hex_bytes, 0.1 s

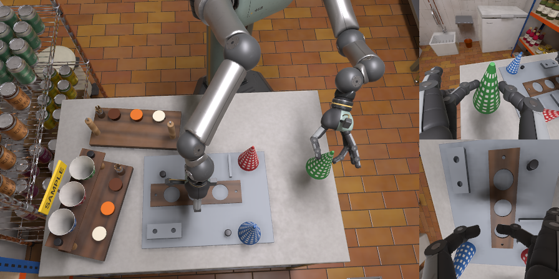R -41 1123 272, -8 99 -8, -9 8 99, 25, tips 0 -24 129, 23 101 131, 0 19 130, -23 102 129. L 363 993 361, -21 54 -82, -97 -1 24, 32, tips 0 25 145, 23 -87 141, 0 -24 146, -23 -87 140. Base. Camera 1255, 0 92 39, 100 -1 0

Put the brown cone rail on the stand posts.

7FC8078597DE7E480BCAC8008008008008107F9800800800800800800800800800800800800DD5800800800800800800800800800800800800800800800
